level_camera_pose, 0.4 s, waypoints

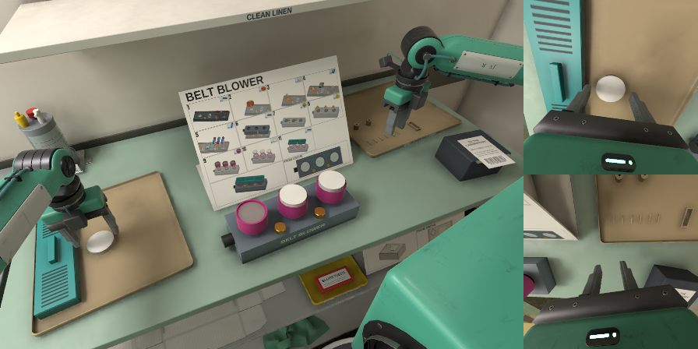R 335 489 662, 0 100 -1, 83 0 56, 34. L -401 568 397, 0 100 0, 92 -1 40, 73. Base. Camera 610, -3 70 71, 100 4 0
R584622415500600499583500556034 L400642349500600500592499540073 B500500500

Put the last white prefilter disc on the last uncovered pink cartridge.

L400647349500600501592500540073
